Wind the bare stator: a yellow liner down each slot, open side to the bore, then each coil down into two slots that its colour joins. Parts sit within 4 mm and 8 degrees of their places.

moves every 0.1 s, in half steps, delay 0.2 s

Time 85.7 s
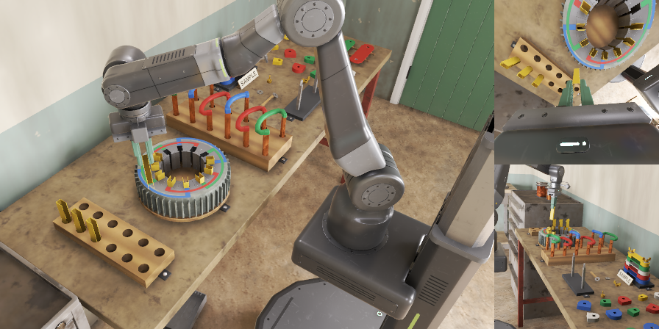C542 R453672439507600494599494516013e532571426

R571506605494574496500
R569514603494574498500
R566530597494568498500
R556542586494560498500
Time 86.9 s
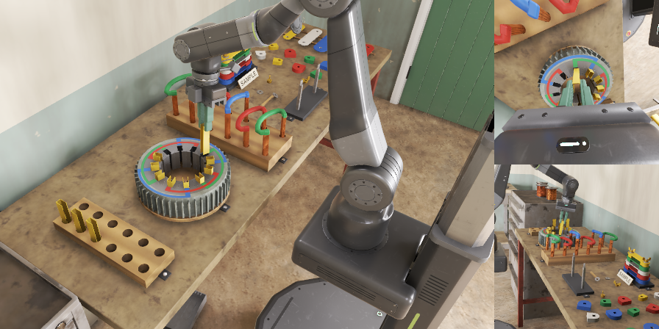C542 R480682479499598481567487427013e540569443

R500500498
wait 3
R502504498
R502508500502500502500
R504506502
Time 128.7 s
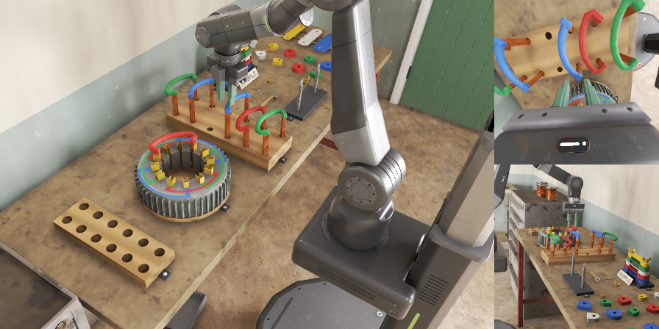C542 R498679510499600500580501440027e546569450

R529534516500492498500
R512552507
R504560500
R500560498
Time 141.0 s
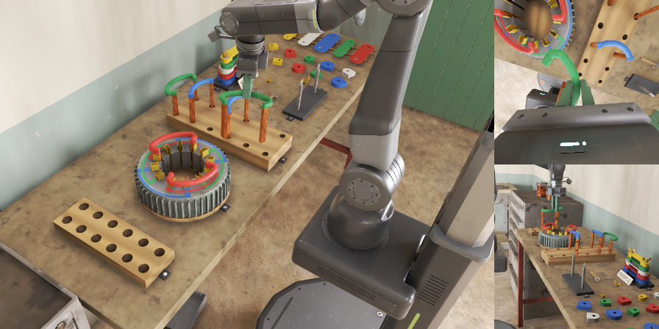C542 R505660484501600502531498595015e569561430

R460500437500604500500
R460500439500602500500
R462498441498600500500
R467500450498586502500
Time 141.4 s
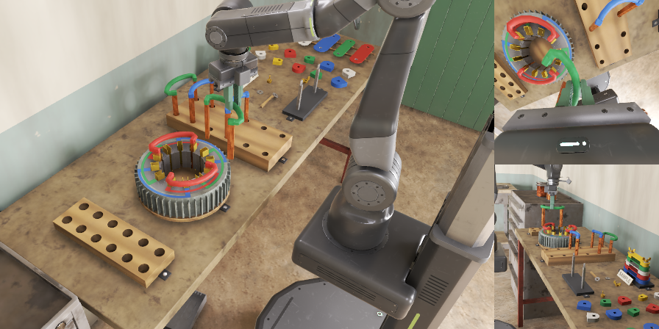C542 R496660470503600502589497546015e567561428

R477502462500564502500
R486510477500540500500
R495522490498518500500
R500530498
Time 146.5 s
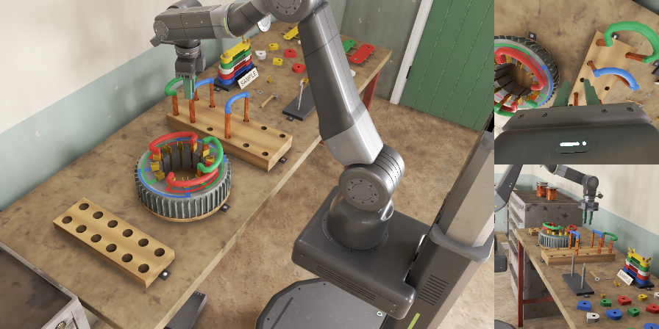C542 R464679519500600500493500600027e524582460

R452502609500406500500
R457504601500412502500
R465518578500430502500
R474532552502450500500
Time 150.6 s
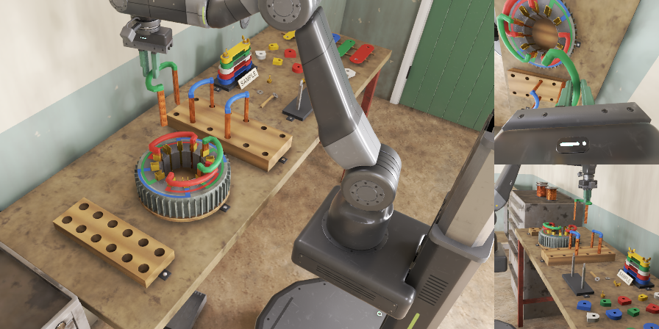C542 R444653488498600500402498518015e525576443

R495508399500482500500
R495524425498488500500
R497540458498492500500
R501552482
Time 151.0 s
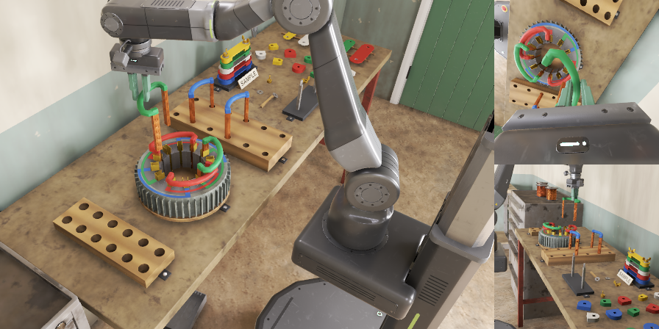C542 R442656466497600500400497506015e528574434

R504548496
R504532500
R502514500
hold
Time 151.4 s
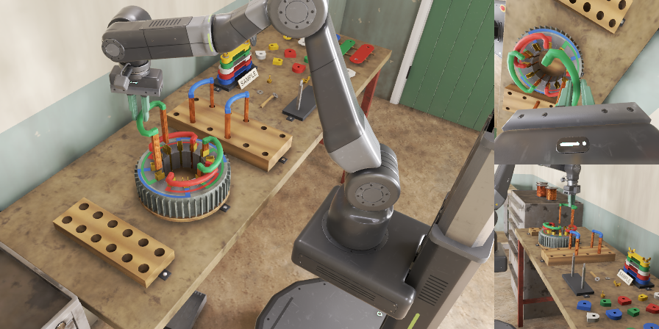C542 R442666464497600500400497504015e525575434

R504498500
hold
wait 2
R502502500
R502506500
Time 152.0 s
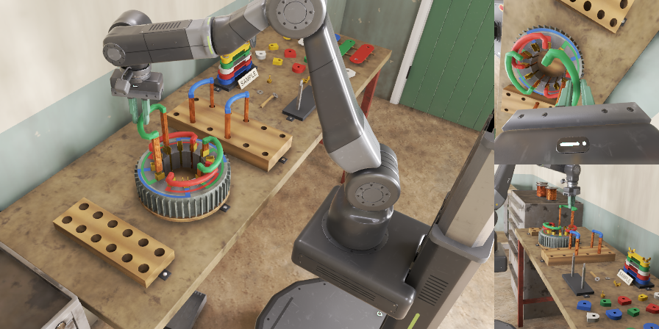C542 R442667464497600500400497504015e525575434

R502508500
R502506500
R502506500
R504504500
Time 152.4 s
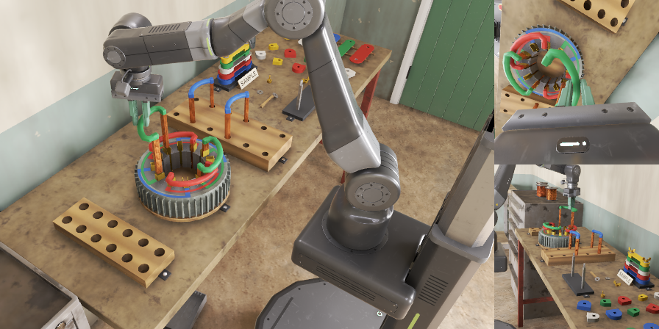C542 R442669464497600500400497504015e524575434

R504502500
hold
hold
hold
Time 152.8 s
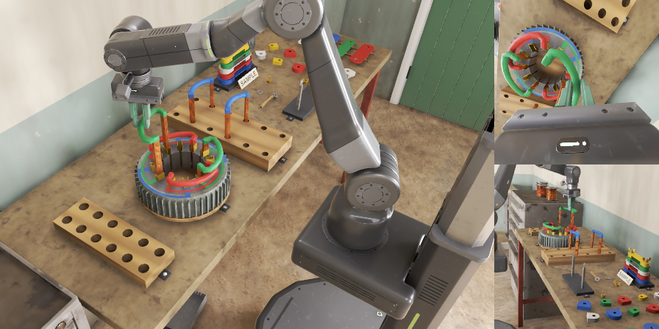C542 R442670464497600500400497504015e524576434

R502512498
R502530498
R502552500
R504564500
R504566500
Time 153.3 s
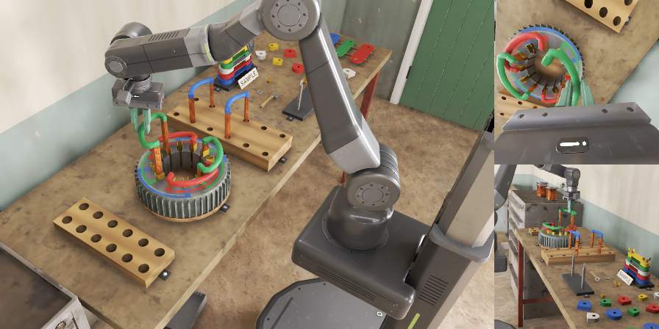C542 R442677464497600500400497504015e522577434

R502558500
R502538500
R502520500500502500512
hold
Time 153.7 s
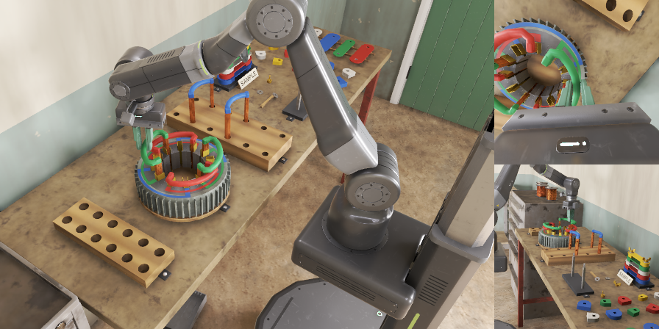C542 R442690464497600500400497504015e516581435

hold
R504498500
hold
hold
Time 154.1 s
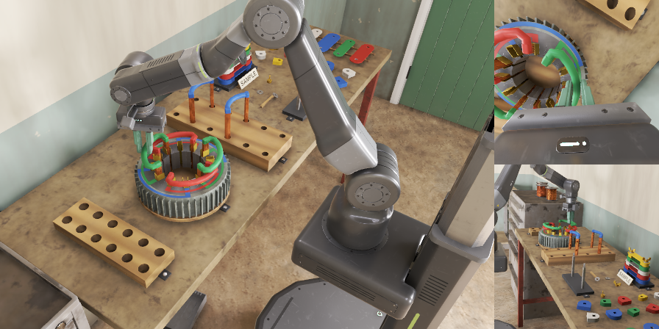C542 R442691464497600500400497505027e516581435

R502498500
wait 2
R502486500
R502470500
R504454504
R507450513500502500500
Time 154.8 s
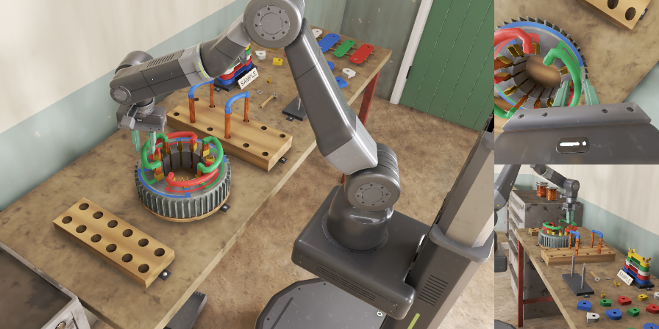C542 R442689464497600500400497505027e517580435

R516466533500506500500
R522486558500512500500
R530494586500516500500
R539496605500520498500
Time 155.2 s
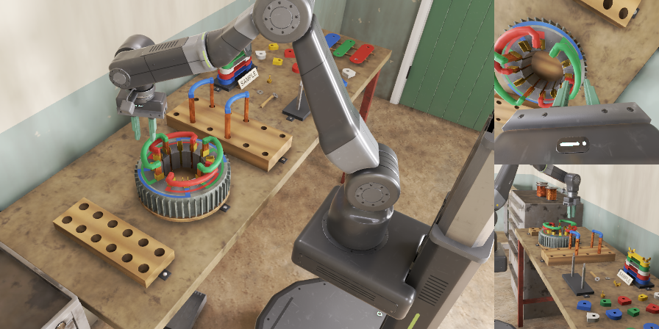C542 R444681469497600500400497508027e521578438

R544498613500524498500
R544500613500524498500
R544500615500522498500
R544498615502522498500
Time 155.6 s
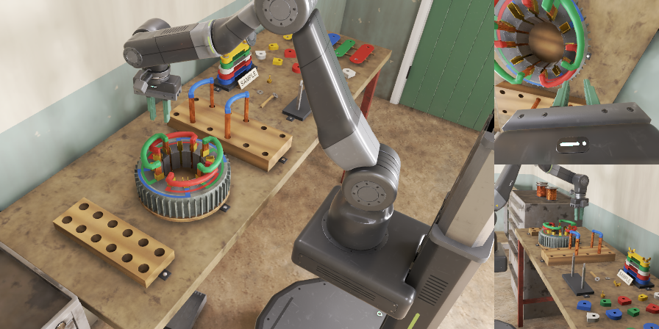C542 R452681491498600500403498524027e522579448

R544498615502524500500
R542498613500524500500
R541500609500522498500
R537500599500520498500
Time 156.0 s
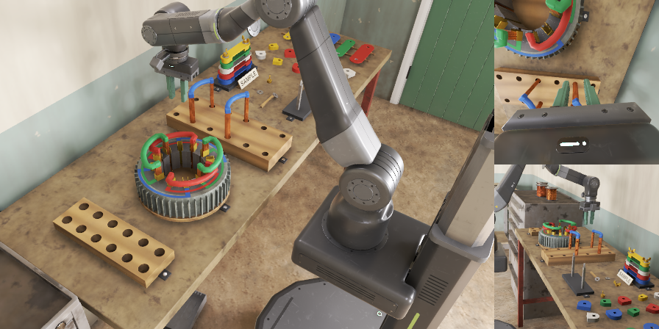C542 R461681516499600500408499540027e523583461

R529500576500516500500
R521504552502510500500
R512518525
R505530508500502500500
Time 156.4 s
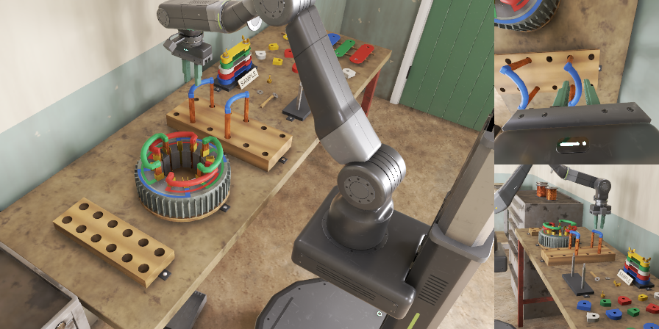C542 R468681536499600499415500552027e523588471

R500528500
R500518498502500500494
R500510496
R500504496500500500500
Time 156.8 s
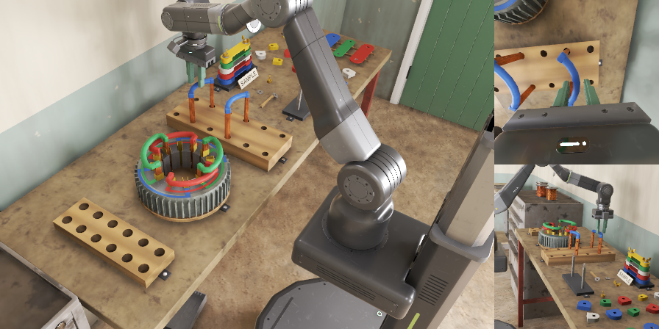C542 R469687538500600499415500553027e522590472

hold
hold
hold
hold
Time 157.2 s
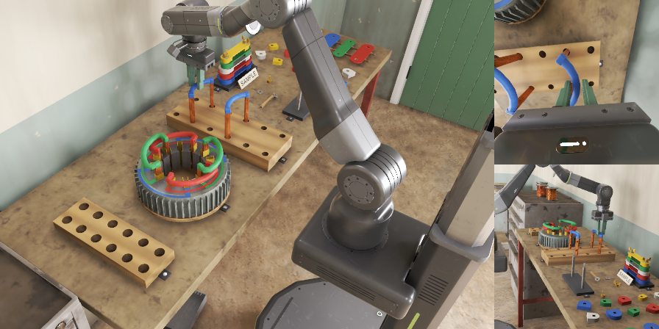C542 R469688538500600500415500553021e521590473

hold
hold
R502498498500500500479
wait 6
R500486500
R500466500
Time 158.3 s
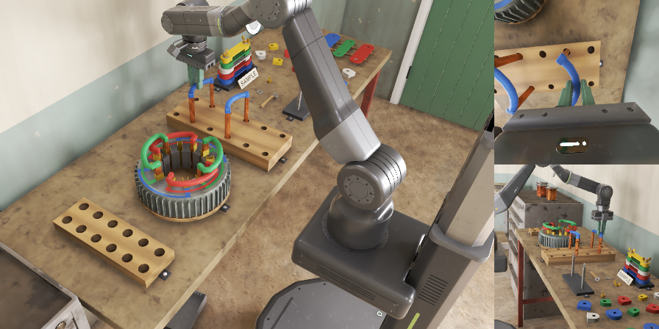C542 R469688538500600500415500553016e522590473

R502434498
R502410494502502500500
R503394480500514500500
R505392462500528500500
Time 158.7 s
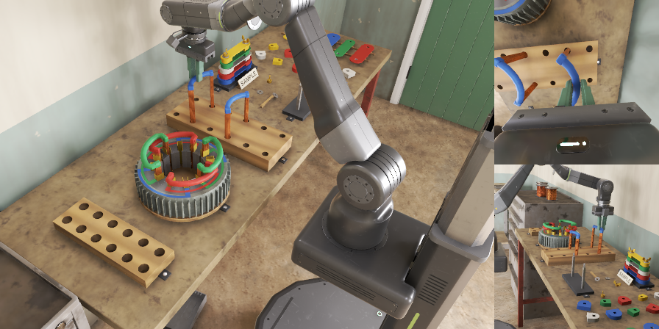C542 R469676538500600500416500554016e524586470

R509400432500550500500
R513414405500570500500
R514442385500582502500
R516468377500590502500
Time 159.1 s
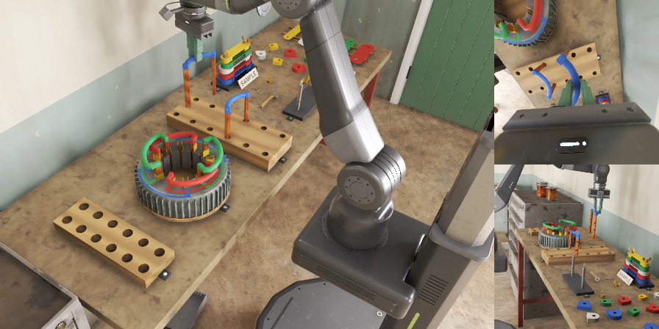C542 R470655525500600500440500580016e533577458

R517486375500594500500
R516494377500592500500
R516498381500588500500
R516498391500582500500
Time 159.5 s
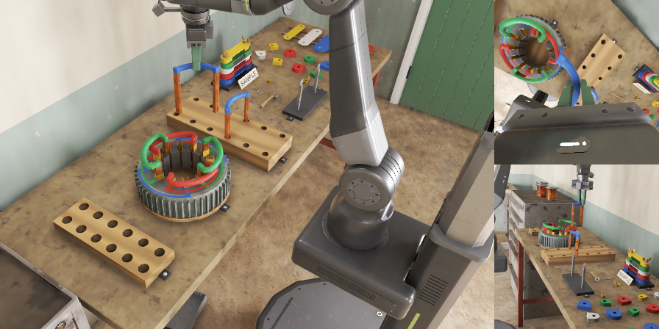C542 R473651498499600502504498600016e544568442

R512498415498566500500
R508500442498546500500
R504510470498524500500
R503520488
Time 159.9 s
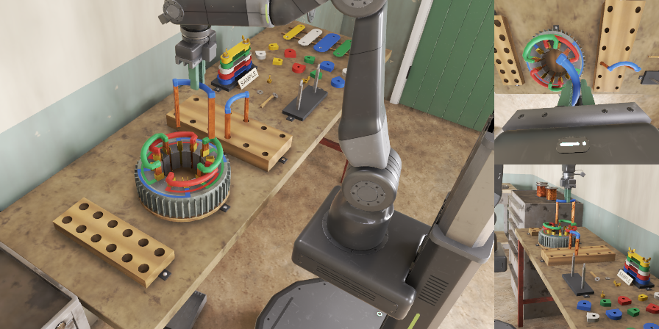C542 R476651479500600502550498586016e552564434

R502536498
R502544500
R502538500
R502522500
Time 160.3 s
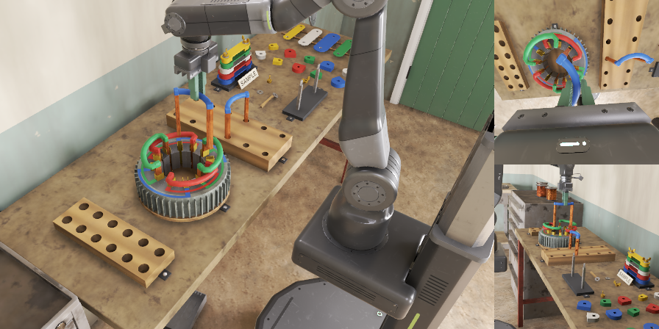C542 R476659478500600501553499585016e550565435

R502508500
R502500500
hold
hold
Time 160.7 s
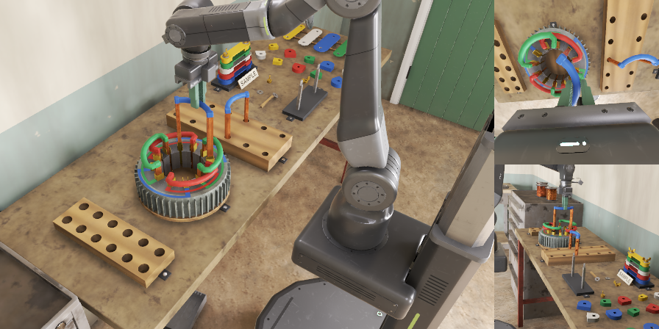C542 R476662478500600501553499585016e549565435

R502502498502502500500
R500506498
R500508498
R502506500
R502506500
R502504498
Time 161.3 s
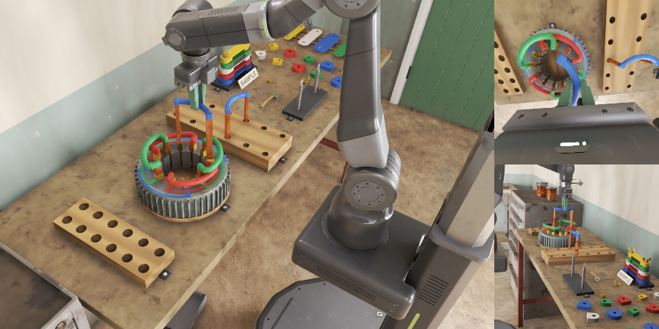C542 R476664478500600503554498584016e548566435

R502502498
hold
hold
hold
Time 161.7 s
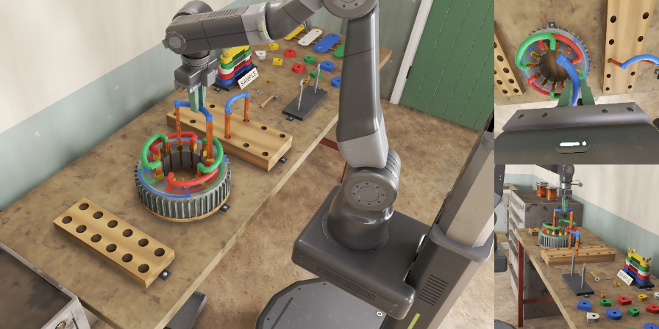C542 R476666478501600502554498584016e547566435

R502512500
R502530500
R502552500
R502566498
R502568498
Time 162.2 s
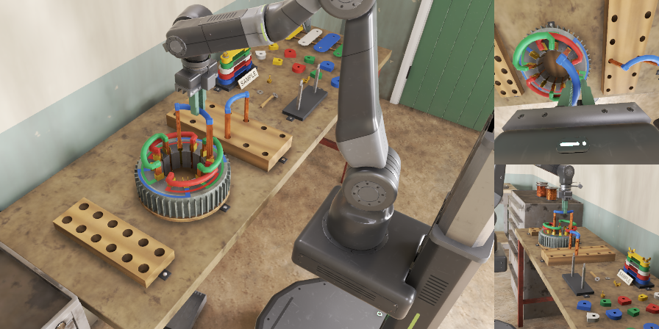C542 R476670478500600502554498584016e544567436

R502558498
R502536500
R502518500500500502511
R502506498
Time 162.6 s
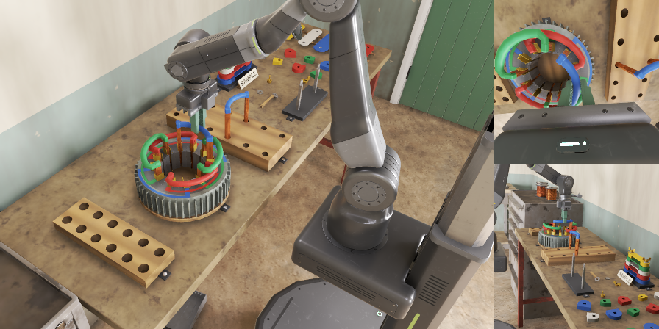C542 R476685478501600502554498584016e538569439

hold
hold
hold
hold
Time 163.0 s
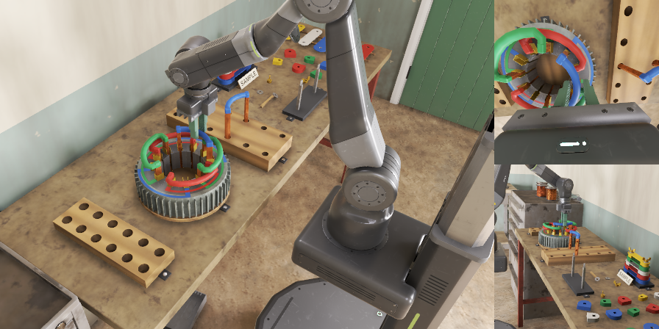C542 R476686478500600502554498584027e537570439

hold
hold
R502484500
R502470500
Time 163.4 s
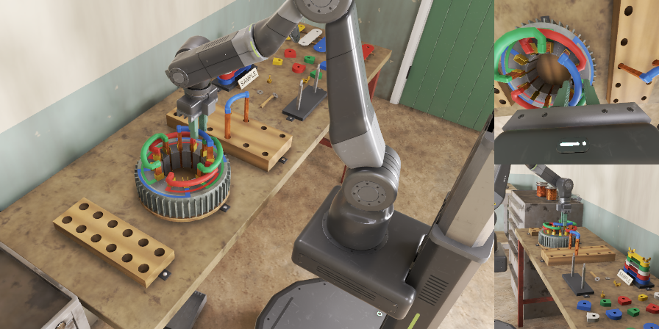C542 R476686478500600502554498584027e537570439

R504466502500502500500
R506470506500508500500
R514480523500526500500
R523492544498546500500
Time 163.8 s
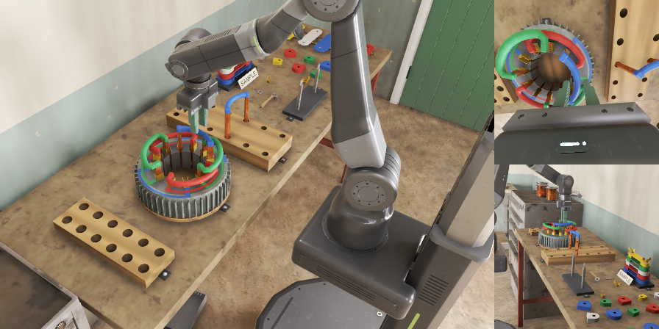C542 R476680479500600502556498583027e541568438

R535500569498572500500
R544500585500592500500
R550500596500600500500
R549498598500602502500
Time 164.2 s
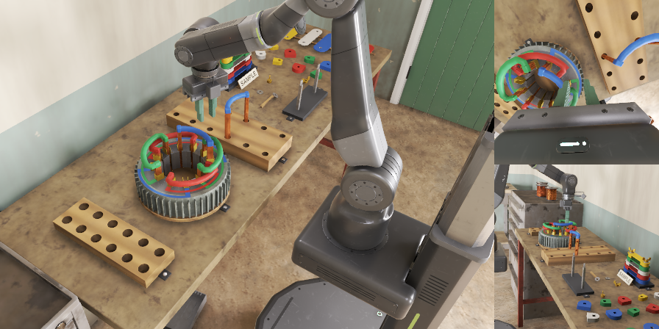C542 R483679492501600501589499545027e542569443

R548498595500602502500
R546500587500598500500
R539504571500578500500
R529510552502556500500
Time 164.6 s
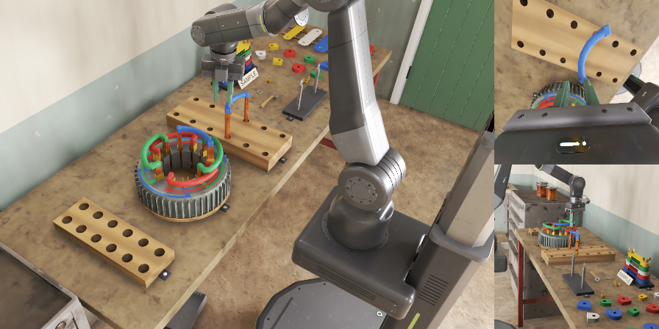C542 R493679513500600500596499472027e542571453

R516524527502532500500
R505536508
R502532500500502500500
R500520498500500500494
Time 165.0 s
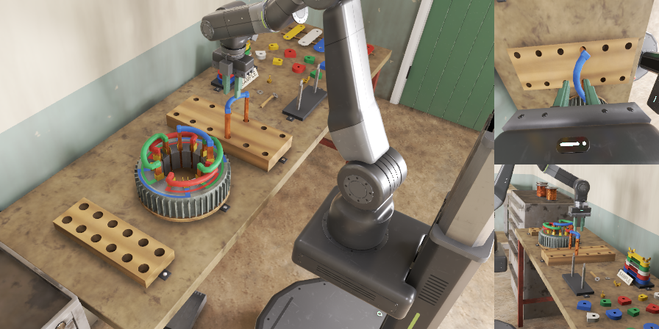C542 R497684520500600500585500447027e541573459

R500510498
R500506498
hold
hold
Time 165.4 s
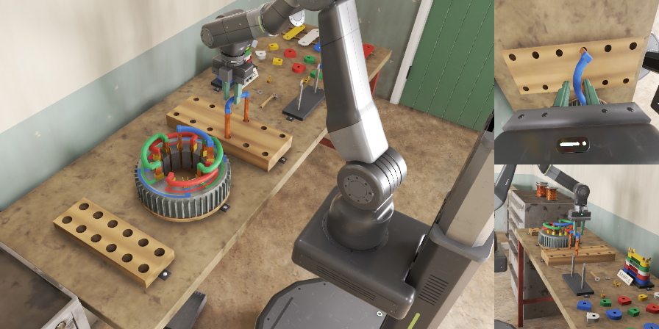C542 R497688521500600500585500447027e539574460

hold
hold
R502498498
hold
hold
R502498498500500500479
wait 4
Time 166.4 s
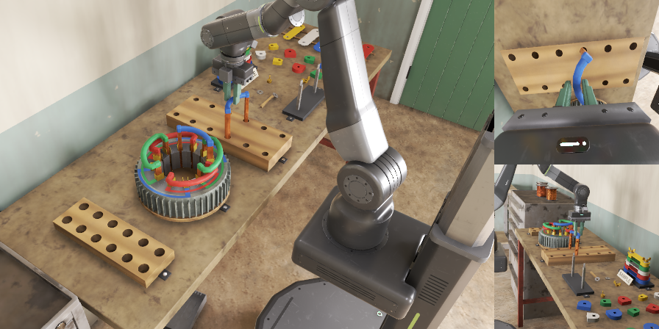C542 R497688521500600499585499447016e539574460

hold
R500490498
R502476498
R502450498
R502420498
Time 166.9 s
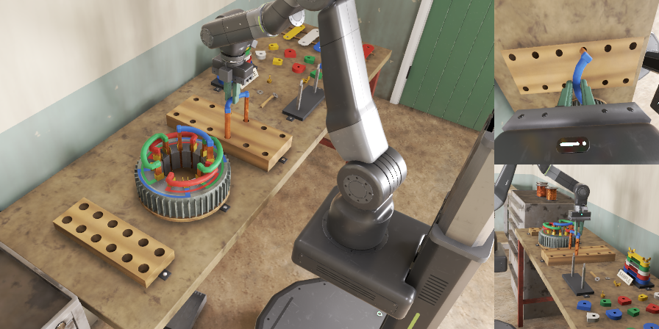C542 R497686520500600499585499447016e540573459

R497398492502496500500
R491388481502490500500
R479388460500478502500
R464390433500460502500
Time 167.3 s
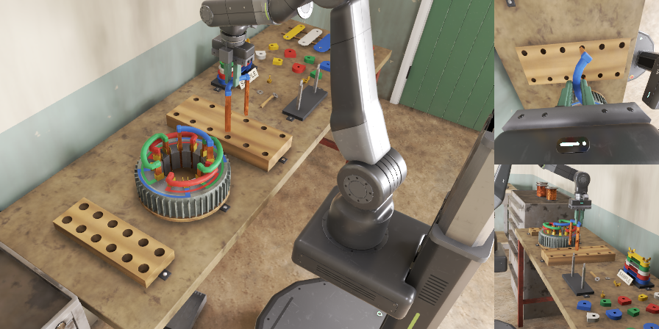C542 R496666519500600500586500450016e547569452

R452406411500444500500
R443428394500436500500
R438456387498432500500
R438480385498430502500
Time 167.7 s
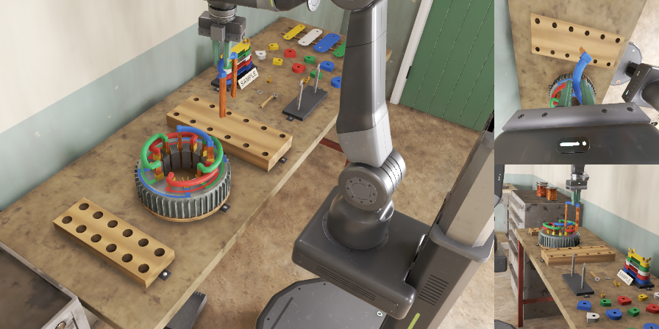C542 R486646501499600500599501485016e553565441

R438496385498430502500
R440500386500430502500
R440504386500430500500
R438510385498430500500
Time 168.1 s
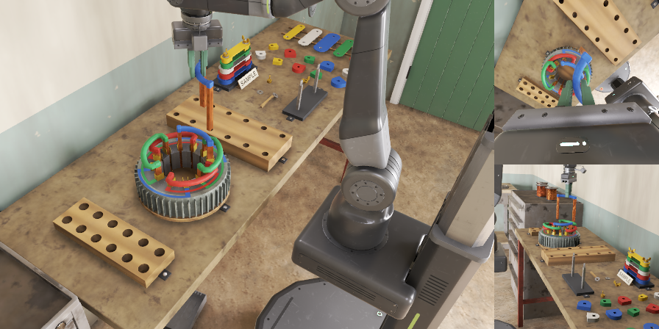C542 R472644477499600500593501537016e552564434

R441524392498434500500
R449544402498440502500
R461558425498454502500
R475566454500470500500
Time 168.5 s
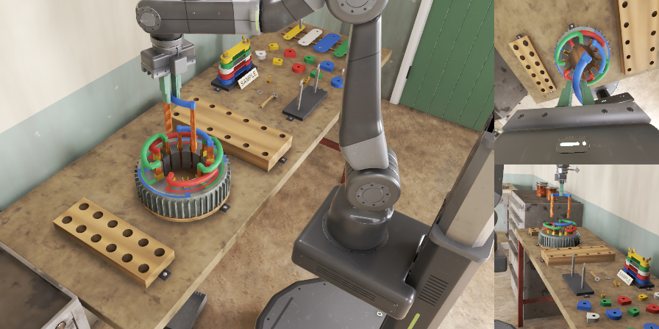C542 R460649454499600498565502576016e546566429

R489558479500486500500
R498538494
R502518500
R502506500500500500500
